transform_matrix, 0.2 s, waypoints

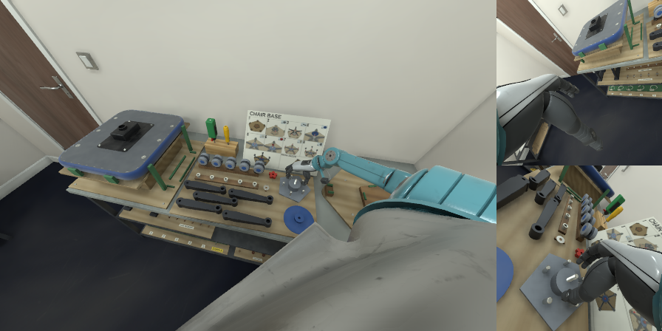R 362 -502 88, 0 0 -100, 92 39 0, 64, tips 15 7 125, 21 86 126, 4 87 125. L 366 422 349, 0 0 -100, -100 0 0, 96, tips 15 12 123, 21 -106 124, 4 -106 125. Base. Head -34 48. Camera 95 -44 719, 55 -37 -74, -56 -83 0
right matrix: -0.387 0.922 0.003 0.362 0.922 0.387 0.002 -0.502 0.000 0.003 -1.000 0.088; gripper: 0.064; thumb: 0.015 0.007 0.125; index: 0.021 0.086 0.126; middle: 0.004 0.087 0.125
left matrix: 0.000 -1.000 0.000 0.366 -1.000 0.000 0.000 0.422 0.000 0.000 -1.000 0.349; gripper: 0.096; thumb: 0.015 0.012 0.123; index: 0.021 -0.106 0.124; middle: 0.004 -0.106 0.125
base: 0.000 0.000 0.000
head: -0.595 0.838

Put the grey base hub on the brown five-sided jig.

right matrix: -0.387 0.922 0.004 0.362 0.922 0.387 0.000 -0.502 -0.002 0.003 -1.000 0.066; index: 0.021 0.087 0.126
head: -0.593 0.838
